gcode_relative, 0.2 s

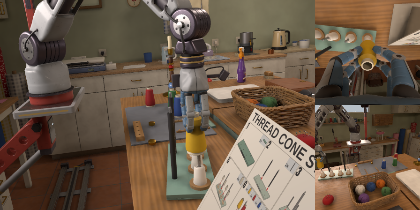R 668 -438 197, 0 -1 -100, -6 -100 1, 22, tips 19 -18 146, 18 20 146, -18 20 146, -18 -20 146. Base. Camera 500 -1141 458, 10 96 -27, 99 -13 -8

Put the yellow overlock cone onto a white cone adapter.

G91 G1 X4.7 Y1.1 Z-6.6 A0.0 B0.0 C0.0 S7.1
